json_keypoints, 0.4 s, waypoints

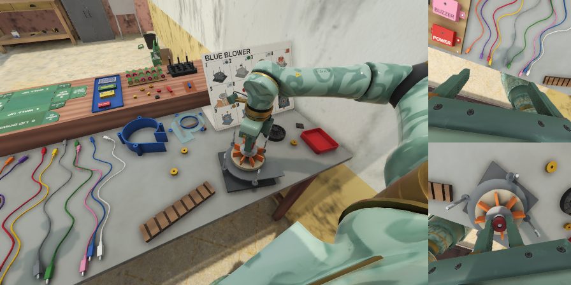R 391 -321 132, 0 0 -100, 49 -87 0, 24. L 447 347 292, 0 0 -100, 0 -100 0, 110. Base. Head -31 47. Camera 145 -41 524, 58 -35 -73, -51 -86 0
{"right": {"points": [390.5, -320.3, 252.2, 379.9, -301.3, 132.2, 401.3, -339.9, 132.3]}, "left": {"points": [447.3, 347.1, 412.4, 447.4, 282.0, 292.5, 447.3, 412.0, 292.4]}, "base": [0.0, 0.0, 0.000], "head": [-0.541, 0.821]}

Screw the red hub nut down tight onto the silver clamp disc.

{"right": {"points": [390.0, -319.7, 245.9, 387.2, -310.3, 125.9, 393.0, -329.7, 125.9]}, "left": {"points": [448.3, 347.0, 412.2, 448.3, 282.0, 292.3, 448.2, 412.0, 292.2]}, "base": [0.0, -0.1, 0.000], "head": [-0.539, 0.821]}
